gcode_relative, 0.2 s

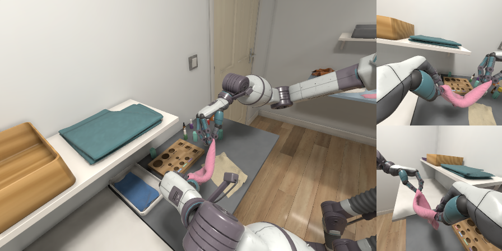R 729 86 314, -6 50 -86, 86 46 21, 0, tips 19 49 154, 30 60 154, 5 60 154. L 765 283 301, 3 -69 -73, -97 15 -17, 0, tips 22 -51 151, 30 -69 154, 6 -67 152. Base. Camera 625 607 755, 28 -78 -57, -96 -28 -9

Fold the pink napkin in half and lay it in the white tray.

T1 G91 G1 X1.7 Y6.6 Z14.1 A-3.7 B-3.4 C3.5 S0.2
T2 G91 G1 X-1.3 Y-1.1 Z-19.4 A-4.8 B2.1 C-1.3 S0.0
